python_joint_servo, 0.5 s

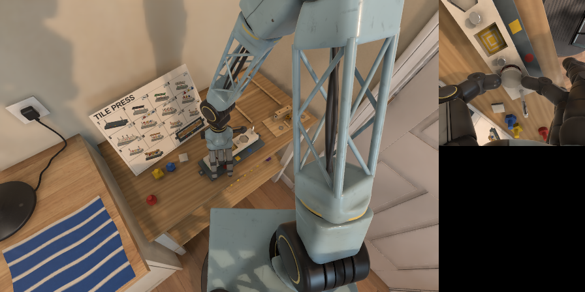R joints -14 28 17 135 -23 22 -137, 444 214 876, -2 -2 -100, -99 -13 3, 31, tips 0 -29 158, 30 94 176, 0 25 160, -30 99 175. Torso joints 510. Base. Head 1 59. Camera 8 205 1646, 52 1 -85, 2 -100 0
arm.servo_j([-0.242, 0.483, 0.304, 2.356, -0.402, 0.380, -2.383])
arm.gripper.move(0.031)
arm.move_thumb(0.000, -0.029, 0.158)
arm.move_index(0.030, 0.094, 0.176)
arm.move_middle(0.000, 0.025, 0.160)
arm.move_ring(-0.030, 0.099, 0.175)
torso.move(0.510)
base.move(0.000, 0.000, 0.000)
head.move(0.022, 1.023)

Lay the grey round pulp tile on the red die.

arm.servo_j([-0.274, 0.500, 0.275, 2.362, -0.424, 0.348, -2.354])
arm.gripper.move(0.016)
arm.move_thumb(0.000, -0.024, 0.156)
arm.move_middle(0.000, 0.017, 0.157)
head.move(0.022, 1.025)
